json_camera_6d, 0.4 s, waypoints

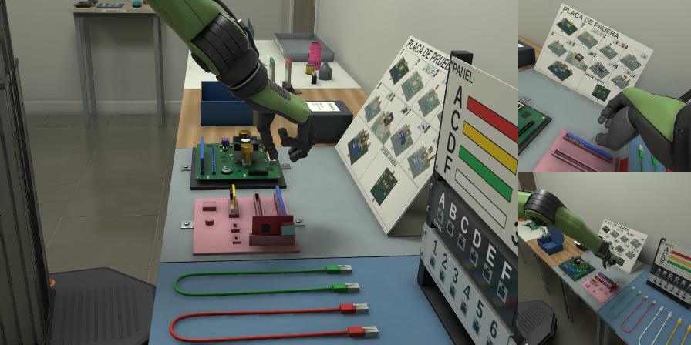R 41 -35 965, -1 84 54, 100 -4 8, 17, tips 15 31 124, 24 63 126, 6 63 125, -10 40 66. Base. Camera 1273, 2 -92 -39
{"arm": {"position": [0.041, -0.035, 0.965], "rotation": [-0.087, -0.542, 0.836, 0.996, -0.036, 0.081], "gripper": 0.017, "thumb": [0.015, 0.031, 0.124], "index": [0.024, 0.063, 0.126], "middle": [0.006, 0.063, 0.125], "ring": [-0.010, 0.040, 0.066]}, "base": [0.000, 0.000, 0.000]}

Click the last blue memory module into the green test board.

{"arm": {"position": [0.041, 0.031, 0.993], "rotation": [-0.088, -0.542, 0.835, 0.996, -0.036, 0.082], "gripper": 0.018, "thumb": [0.015, 0.030, 0.124], "index": [0.024, 0.064, 0.125], "middle": [0.006, 0.063, 0.125], "ring": [-0.010, 0.041, 0.066]}, "base": [0.000, 0.000, 0.001]}
